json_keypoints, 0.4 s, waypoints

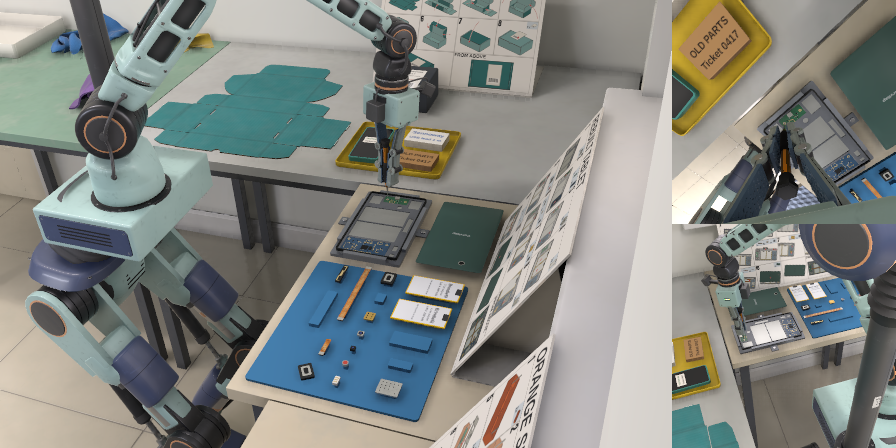R 442 275 848, -4 -8 -100, 89 -45 0, 11. Base. Camera 889 -959 1642, -35 75 -57, 93 37 -8
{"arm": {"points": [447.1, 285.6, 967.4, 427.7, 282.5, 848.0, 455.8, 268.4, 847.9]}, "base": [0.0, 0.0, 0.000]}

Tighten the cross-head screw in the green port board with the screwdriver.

{"arm": {"points": [433.3, 286.0, 967.3, 425.9, 270.1, 847.8, 449.8, 280.8, 847.8]}}
